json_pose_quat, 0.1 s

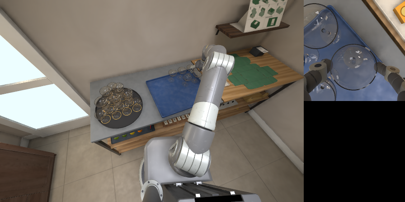R 783 -333 127, 23 -12 -96, -46 -89 0, 83, tips 0 -55 176, 30 109 169, 0 51 178, -30 106 171. Camera 11 153 858, 55 -3 -84, -5 -100 0
{"arm": {"position": [0.783, -0.333, 0.127], "rotation": [0.031, 0.963, -0.236, 0.129], "gripper": 0.083, "thumb": [0.000, -0.055, 0.176], "index": [0.030, 0.109, 0.169], "middle": [0.000, 0.051, 0.178], "ring": [-0.030, 0.106, 0.171]}}

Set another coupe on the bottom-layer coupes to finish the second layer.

{"arm": {"position": [0.777, -0.344, 0.166], "rotation": [0.030, 0.964, -0.232, 0.129], "gripper": 0.068, "thumb": [0.000, -0.050, 0.176], "index": [0.030, 0.104, 0.172], "middle": [0.000, 0.043, 0.178], "ring": [-0.030, 0.101, 0.174]}}
